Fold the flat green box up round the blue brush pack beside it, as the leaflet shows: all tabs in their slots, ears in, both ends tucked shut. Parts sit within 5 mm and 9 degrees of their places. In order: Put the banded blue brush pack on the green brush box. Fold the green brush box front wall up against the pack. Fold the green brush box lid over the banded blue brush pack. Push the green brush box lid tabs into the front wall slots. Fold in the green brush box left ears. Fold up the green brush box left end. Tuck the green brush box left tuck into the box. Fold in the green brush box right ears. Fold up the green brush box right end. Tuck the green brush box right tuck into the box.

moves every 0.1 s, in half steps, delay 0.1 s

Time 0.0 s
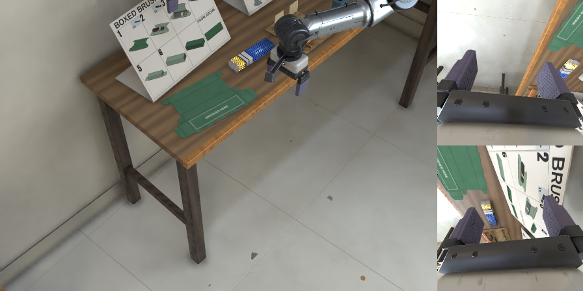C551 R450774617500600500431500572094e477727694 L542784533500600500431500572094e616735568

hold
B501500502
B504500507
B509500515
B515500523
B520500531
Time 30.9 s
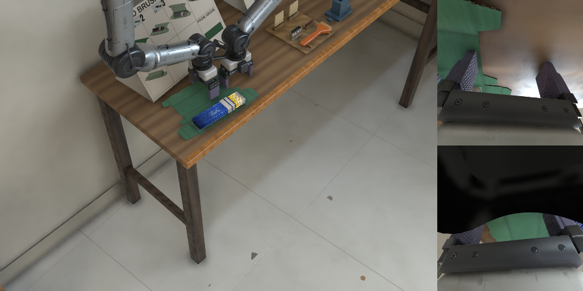C551 R480842588501600499562498421094e427758539 L508846602499600499581501559093e561748636

R516486478
R516488476
R516492476
R516494476
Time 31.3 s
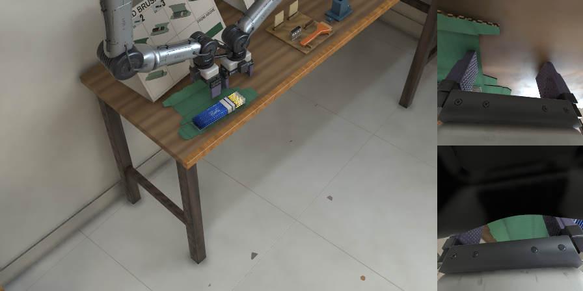C551 R482839586501600499561498421094e427758537 L508846602499600499581501559093e561748636

R514496477
R513498478
R510498481
R504498489
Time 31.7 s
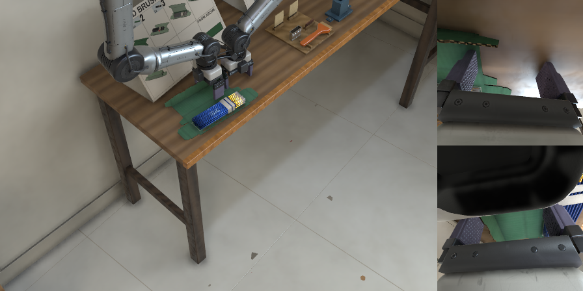C551 R485838583502600498561497421094e427758535 L508846602499600499581501559093e561748636

R497496497
R493490504
R488484508
R480488520
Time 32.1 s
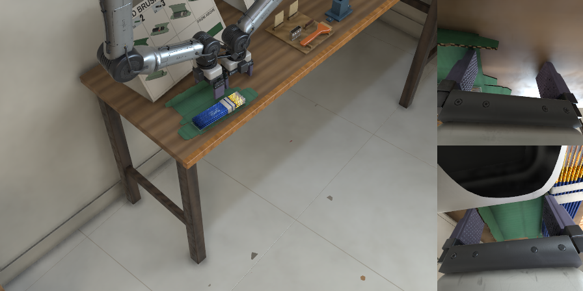C551 R484837584503600497561496421094e427758536 L508846602499600499581501558093e561748636

R474500531e493498514
R474514531
R481522521
R488518510
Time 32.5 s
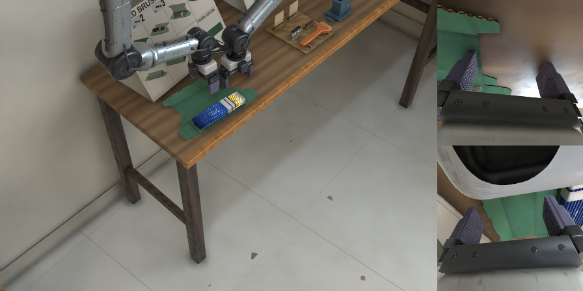C551 R480838590503600497561496421094e425757539 L508846602499600499581501558093e561748636

hold
hold
hold
R501512492498498501500
R504522483
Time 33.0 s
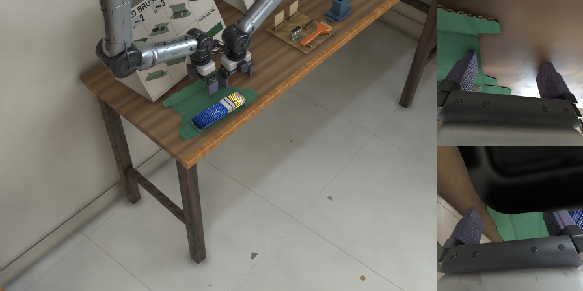C551 R479839590503600497561496421094e426757540 L508846602499600499581501558093e561748636

R509514479
R510500481500500500460
R507496486500500500460
R505498488500500500460
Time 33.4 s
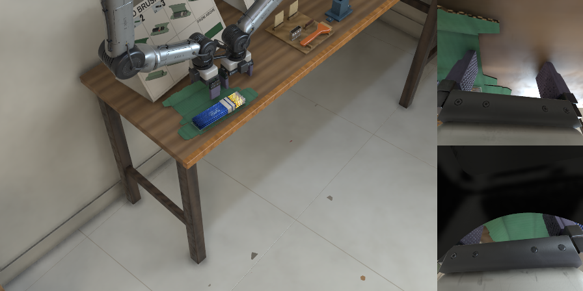C551 R481841587502600497562497421094e427758538 L508846602499600499581501558093e561748636

hold
R499502496500500500500
R496502498500500500460
R496502501500500500460
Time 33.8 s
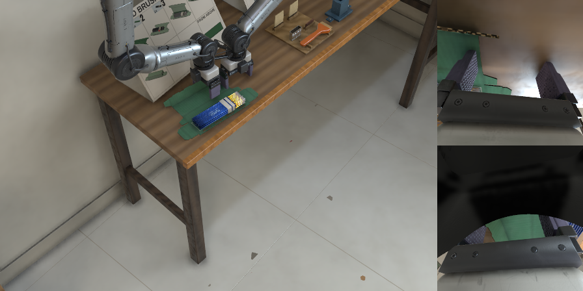C551 R482841587502600498562497421074e427758538 L508846602499600499581501558093e561748636

R493502504500500500460
R491502508501500502460
R489502509501500502460
R489502509501500502460
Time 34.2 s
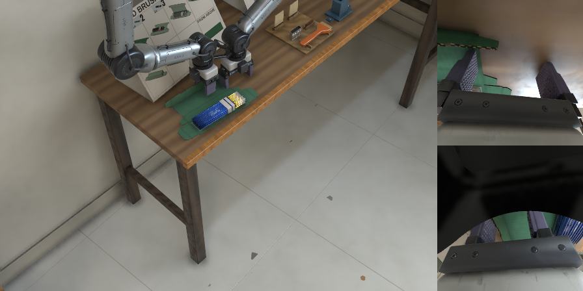C551 R481841588501600499562498421044e427758538 L508846602499600499581501558093e561748636

R489502509501500502465
R489502509
R491502508
R493502504
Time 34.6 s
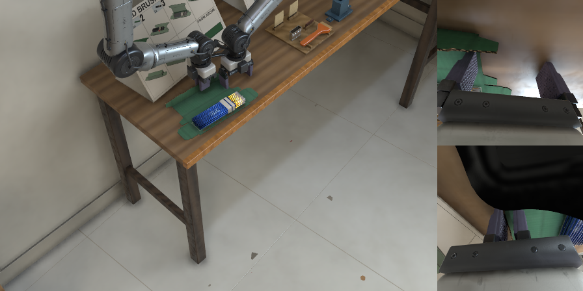C551 R478841591500600500562500421008e426758540 L508846602499600499581501558093e561748636

hold
hold
hold
R497502497507500505500 L504512502508500491500
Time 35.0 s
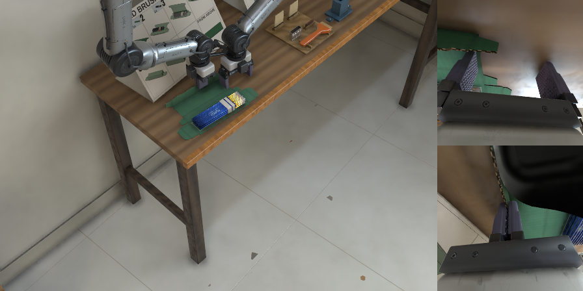C551 R478841591500600499562499421002e426757541 L508846602499600499581501558093e561748636

R497502497513500510500 L504500502508496491500
R499502496516500513500 L507488499506494492500
R499502496515500511500 L517476496505494493500
R500502497515500511500 L548474482
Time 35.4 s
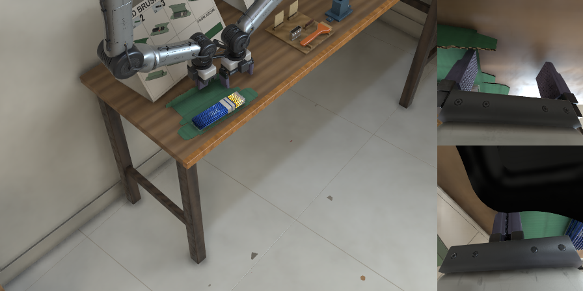C551 R478841591494599508562510422002e427758539 L509844602502600502580497560094e561748636

R502502499516500513500 L582484469
R503502497516502513500 L595498463
R503500497516502513500 L579508469
R502500499516500513500 L554516477
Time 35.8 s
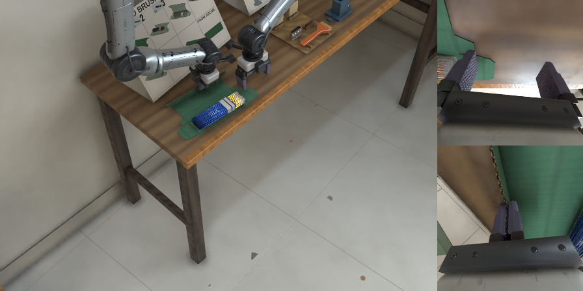C551 R478841590485597519560524423002e428758537 L525841596503600503579496561094e571744635

R502500499516500513500 L538520483
R503488495525500520500e520502477 L519518491
R506472489536500527500e524502469 L509516498
R518450474542500530500e526502462 L500516500
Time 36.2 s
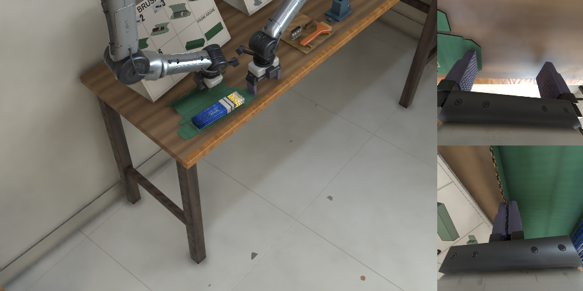C551 R479838589471588537554547430002e433759532 L531845593503600503579496561094e575744632

R527434464542500530500 L500516500
R542436445535502525500 L500516500
R553452430524502519500
R559476425516502513500
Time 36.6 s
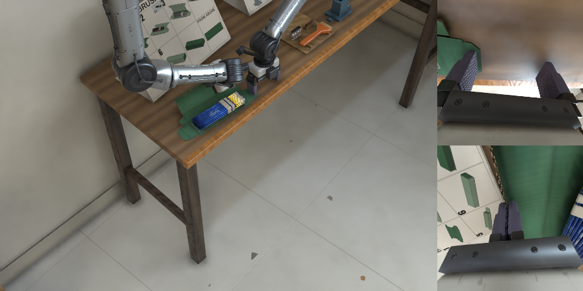C551 R485827582456570556543572445002e437759526 L531846593501600501579498561093e575744632

R553496430512502508500 L500514500503500495500
R539504450509502508500
R527502467509502508500
R522490473507502505500
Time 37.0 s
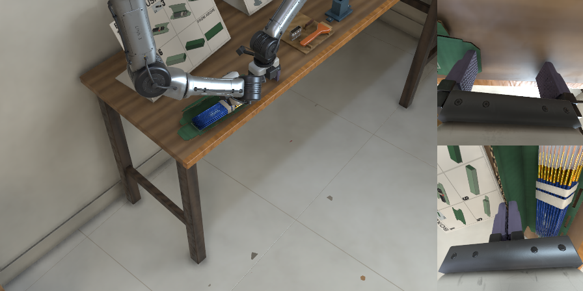C551 R494826570450560563537580453002e449758520 L531846593501600501579499561093e575743633

R524482469505502503500
R527484464505502503500
R528494462505502503500
R522498470504502502500
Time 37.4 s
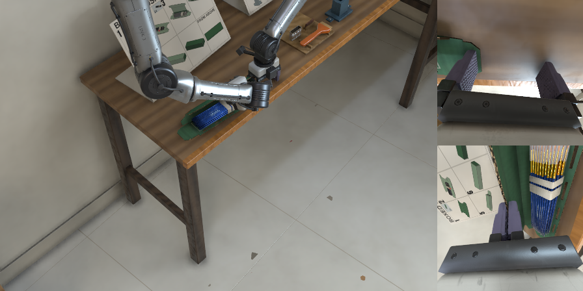C551 R499823563448555565534583456002e454757517 L531846593501600501579499561093e575744633

R513500481501502502540
R506500492500502500540
R503500495499502498540
R500500497499502498540
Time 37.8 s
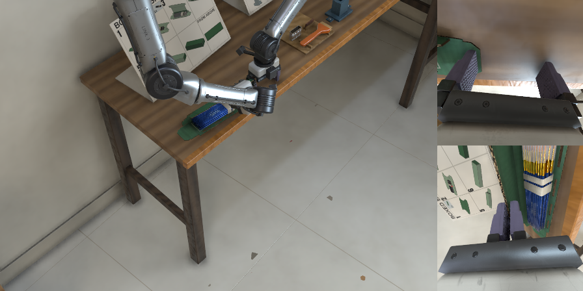C551 R502823561448554566533584457015e456757517 L531846593501600501579499561093e575744633

R497502497500500500535
R497502500500500500500
R499500498
hold
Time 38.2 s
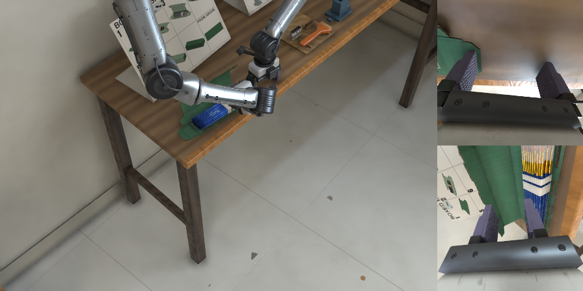C551 R502823561449555566534584457042e456757517 L531846593501600501579499561093e575744633

hold
hold
hold
hold
R503486492491500492500
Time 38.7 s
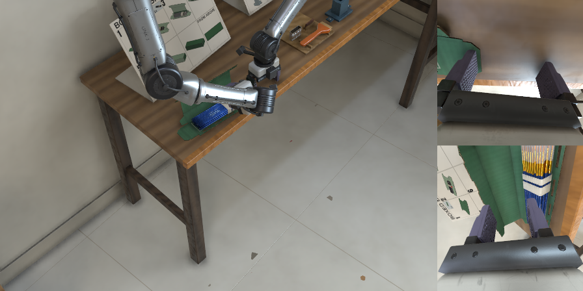C551 R502823561449555566534584457050e456757517 L531846593501600501579499561093e575744633

R507470486478498484500
R499458490462498472500
R490452501449498462500
R470456520435498453500
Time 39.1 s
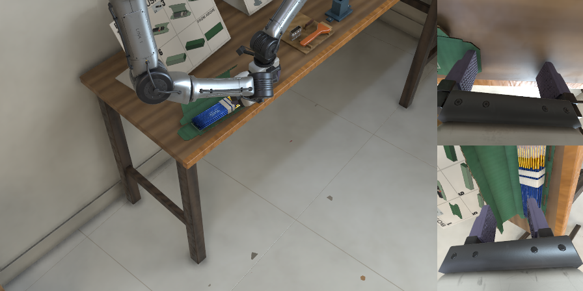C551 R502816559458574553546568442050e449757513 L531846593501600501579499561093e575744633

R455464536430500447500
R428480554438500450500
R410496561448500458500
R395508564453500464500
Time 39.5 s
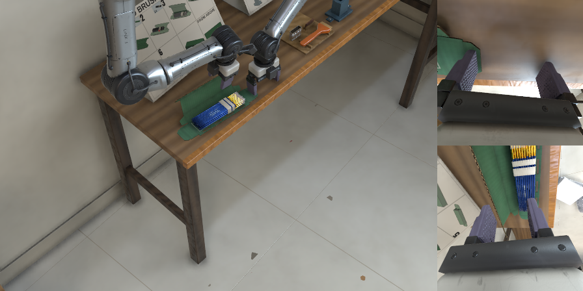C551 R491810568490599513561516423050e432757513 L531846593501600501579499561093e575744633

R391518560458500467500
R405542540465500472500
R426568519470500478500e464494526
R452584499473500481500e489498520
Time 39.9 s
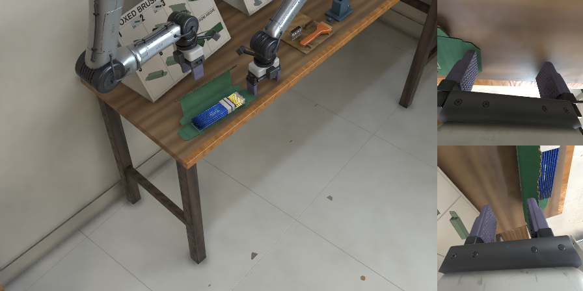C551 R469819578514597483560478423050e414755523 L531846593501600501579499561093e575744633

R470582486477498483500e503502519
R496554471484498487500
R519522457492500494500
R532504449
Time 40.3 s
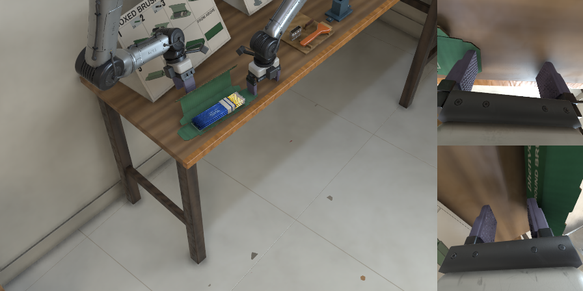C551 R467830575523593471558463428050e414755525 L531846593501600501579499561093e575744633

R534502450
R535504452
R532508454
R529516457e523502475
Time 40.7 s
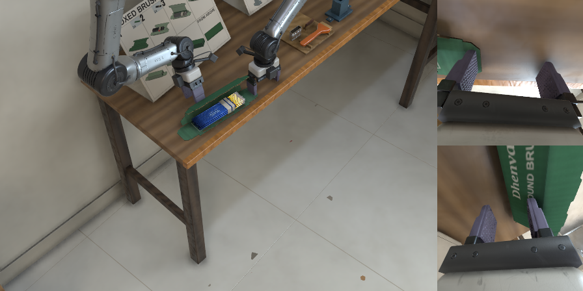C551 R474831565523593471558463427050e417755520 L531846593501600501579499561093e575744633

R526524462e526504481
R522528468
R516526476
R510520484
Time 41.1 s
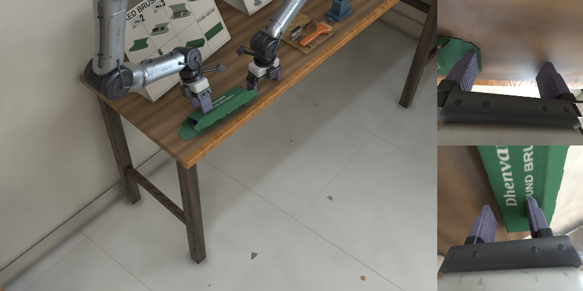C551 R480837558523593471558463427050e422756516 L531846593501600501579499561093e575744633

R503514492
hold
hold
R497502500
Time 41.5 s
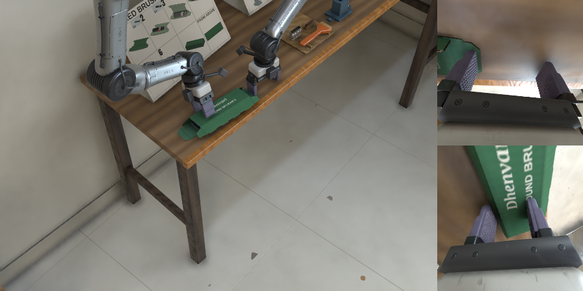C551 R481838557523593471558463427050e423756516 L531846593501600501579499561093e575744633

hold
L500510500
L500496500503500497500
L499480498502498499500
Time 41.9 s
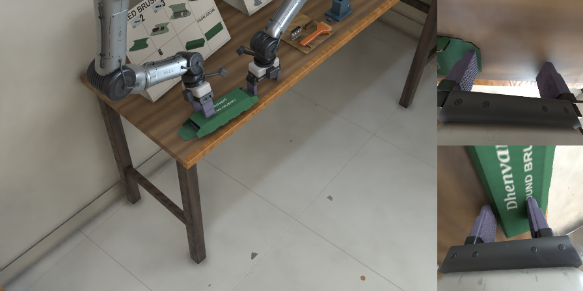C551 R481838557523593471558463427050e423756516 L531845593501600501579499561094e575743633

L496458498500492500500
L492446497498484501500
L484448487498462501500
L473456475500436500500e466500532
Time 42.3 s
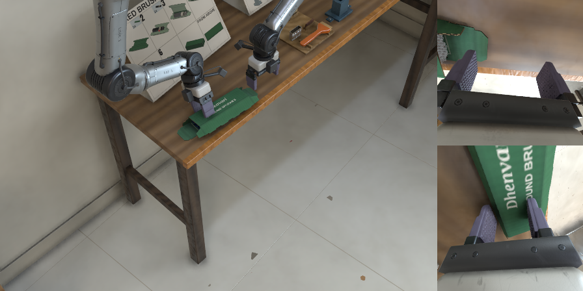C551 R481838557523593471558463427050e423756516 L530836592500600500570500572094e577740637

L461466467500412500500
L456474461500400500500
L455486457499396498500
L457498456499396498500
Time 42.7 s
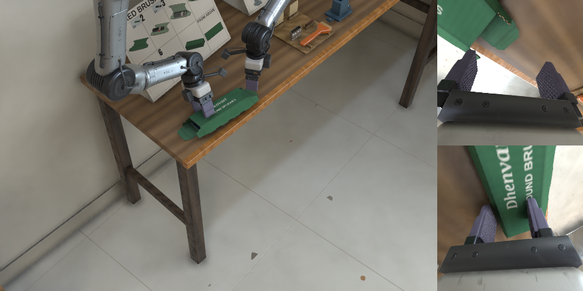C551 R481838557523593471558463427050e423756516 L523830585500600500518500598094e567742642

L457504456500398500500
L457506456500406500500
L461512457500430500500
L466520463500456500500
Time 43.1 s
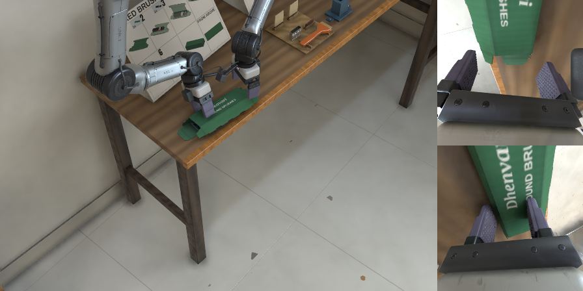C551 R481838557523593471558463427050e423756516 L512831575500600500446499584094e542748642

L481534474499478498500
L488544489
L493544501
L492534507500500500500
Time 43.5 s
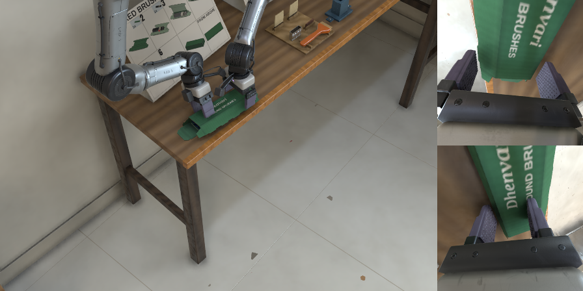C551 R481838557523593471558463427050e423756516 L509838572500600500438500578094e537750637

L490522513
L489514515500500500471
L491510511
L495506504
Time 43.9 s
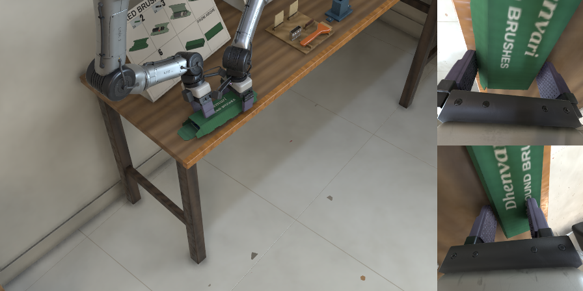C551 R481839557523593471558463427050e423756516 L507843574500600500438500578094e535751636

L500504500
hold
hold
hold
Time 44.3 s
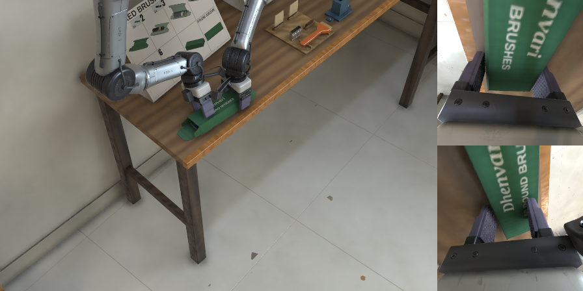C551 R481838557523593471558463427050e423756516 L507843574500600500438500578067e535751636

hold
hold
L500500500500500500497
hold
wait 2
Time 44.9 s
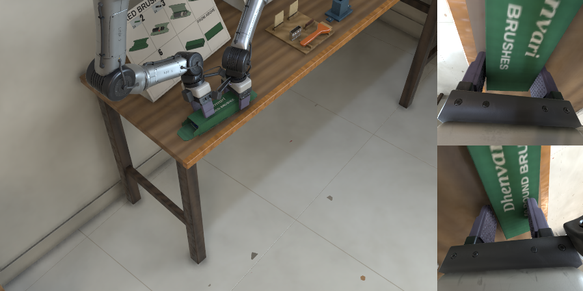C551 R481838557523593471558463427050e423756516 L507843574500600500438500578064e535751636

L500500497500500500497
hold
hold
hold
L500500500
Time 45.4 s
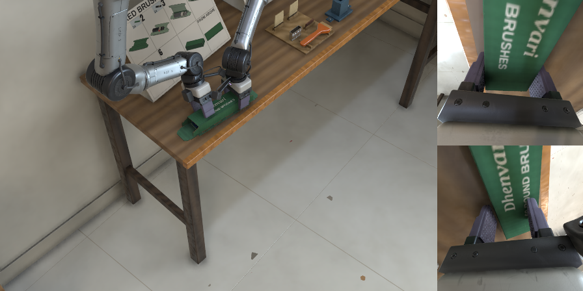C551 R481839557523593471558463427050e423756516 L507843574500600500438500579062e535751636

hold
R500502500
R500506500
R500510500
R502512499500500500500
R502510499
hold
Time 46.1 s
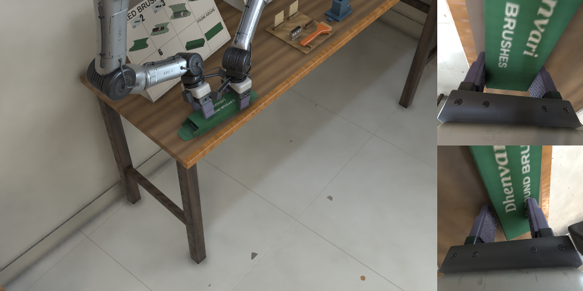C551 R481840557524592470558462428051e423756517 L507844574500600501438499579063e535751636

R502508499
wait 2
R500494497509500508526 L500498500499498498490
R496482493517500514500 L500498500499498498490
R490476482525500520500 L500500500499500498490
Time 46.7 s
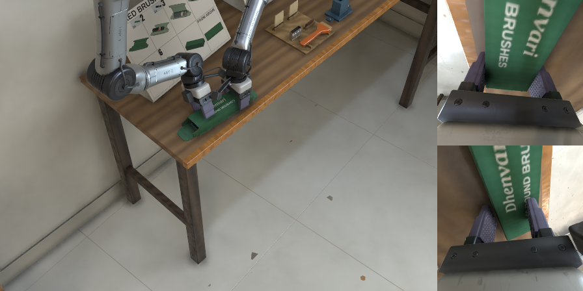C551 R481839556521594474559466426050e422756514 L507843574500600501438499578063e535751636

R481478472531500521500
R470484460535500520500e477476425 L500500500500500500500
R458492452536500514500e469468418
R458500454528500502500
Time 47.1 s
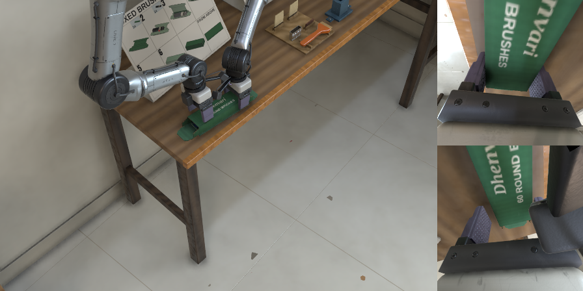C551 R476835550507600496562492422077e418751500 L507843574500600500438500578062e535751636

R464508465519500494500
R472520479512500490500
R479532481511500488500
R484536487508500488500
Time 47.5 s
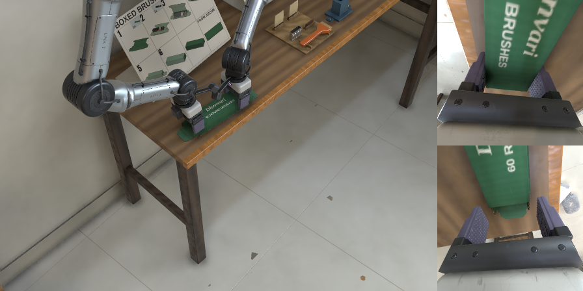C551 R469837543511599509562500421077e411747494 L507843574500600500438500578062e535751636

R488530492505500490500
R494518500503500495500
hold
hold
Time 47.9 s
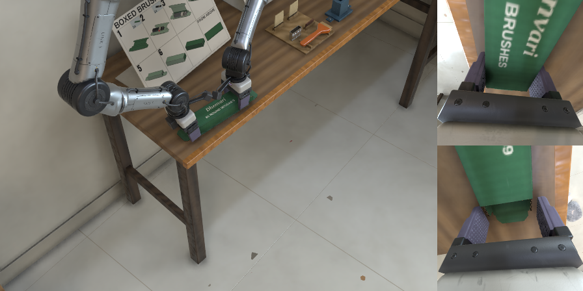C551 R467842542517598513562500421077e410746494 L507843574500600500438500578062e535751636

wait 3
R501500502
R503500503
hold
hold
